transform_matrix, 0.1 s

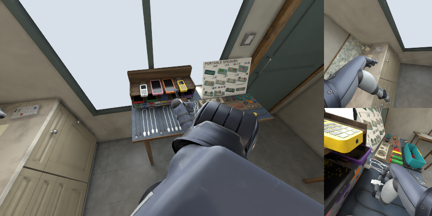R 298 -635 10, 28 -32 -91, -69 -72 4, 4, tips 19 34 107, 18 61 108, 6 45 62, -10 43 56, -22 42 51. L 608 60 454, 0 0 -100, -100 0 0, 96, tips 15 12 123, 21 -106 124, 4 -106 125, -13 -107 122, -28 -104 102. Base. Head -53 50. Camera 97 -62 691, 39 -51 -76, -79 -61 0
right matrix: 0.668 -0.691 0.277 0.298 -0.614 -0.722 -0.319 -0.635 0.420 0.043 -0.906 0.010; gripper: 0.004; thumb: 0.019 0.034 0.107; index: 0.018 0.061 0.108; middle: 0.006 0.045 0.062; ring: -0.010 0.043 0.056; little: -0.022 0.042 0.051
left matrix: 0.000 -1.000 0.000 0.608 -1.000 0.000 0.000 0.060 0.000 0.000 -1.000 0.454; gripper: 0.096; thumb: 0.015 0.012 0.123; index: 0.021 -0.106 0.124; middle: 0.004 -0.106 0.125; ring: -0.013 -0.107 0.122; little: -0.028 -0.104 0.102
base: 0.000 0.000 0.000
head: -0.917 0.868

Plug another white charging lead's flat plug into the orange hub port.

right matrix: 0.663 -0.691 0.288 0.301 -0.613 -0.722 -0.320 -0.634 0.429 0.036 -0.902 0.015; gripper: 0.000; thumb: 0.018 0.039 0.104; index: 0.019 0.054 0.105; middle: 0.006 0.045 0.063
left matrix: 0.000 -1.000 -0.001 0.608 -1.000 0.000 0.000 0.060 0.000 0.001 -1.000 0.454
